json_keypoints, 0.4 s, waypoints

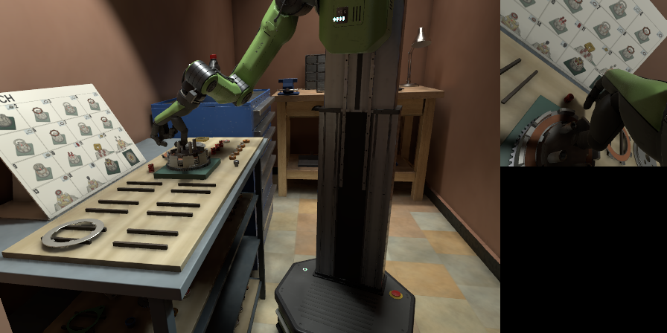R 393 -428 903, -5 -5 -100, 31 -95 3, 12, tips 18 27 107, 18 64 108, 7 43 69, -10 41 61. Base. Camera 1049 207 1121, -83 -47 -31, -48 87 -5
{"arm": {"points": [398.9, -422.2, 1022.3, 388.3, -413.2, 902.0, 398.1, -443.5, 903.1], "thumb": [18.0, 26.6, 107.2], "index": [18.0, 63.6, 108.1], "middle": [6.7, 43.4, 68.8], "ring": [-9.8, 40.9, 61.5]}, "base": [0.0, 0.0, 0.000]}

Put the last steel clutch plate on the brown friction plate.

{"arm": {"points": [393.9, -420.1, 1062.3, 389.8, -414.2, 941.6, 396.4, -443.5, 943.7], "thumb": [17.1, 28.9, 106.1], "index": [18.0, 64.6, 108.1], "middle": [6.7, 43.2, 73.9], "ring": [-9.8, 39.9, 64.5]}}
